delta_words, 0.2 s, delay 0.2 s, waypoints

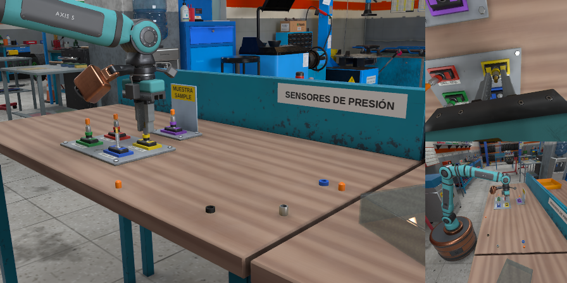R -176 237 1086, 0 100 0, 76 0 -65, 21. Camera 296, -1 25 97, 100 2 0

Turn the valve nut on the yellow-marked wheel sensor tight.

R right 0 ccw 12
